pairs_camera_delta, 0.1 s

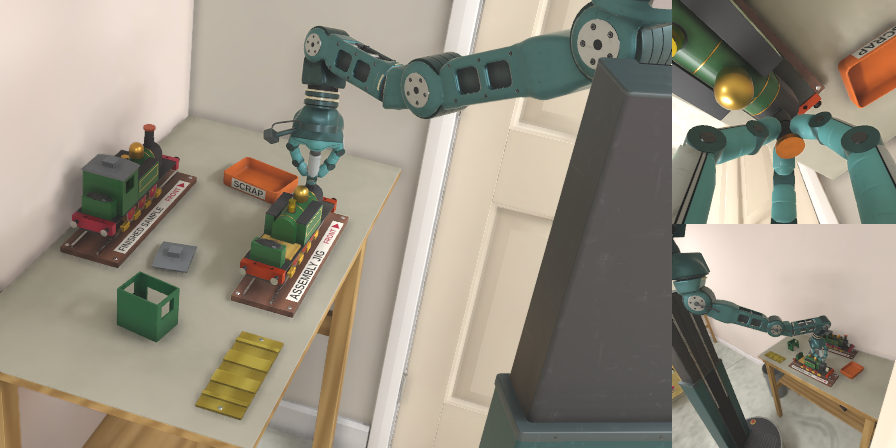R -43 -93 1808, -11 67 74, 6 -74 67, 12, tips 0 -12 152, 13 7 153, -14 8 152. Base. Camera 1013, 12 -84 -52

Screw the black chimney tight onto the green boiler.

position x=-2 y=+0 z=+0 rotation rx=-3.3 ry=+24.7 rz=+15.8 grip=-12 thumb thumb_x=+1 thumb_y=+9 thumb_z=-4 index index_x=-13 index_y=-11 index_z=-8 middle middle_x=+13 middle_y=-7 middle_z=-7 | base forward=+0 left=+0 turn_left=+0.0
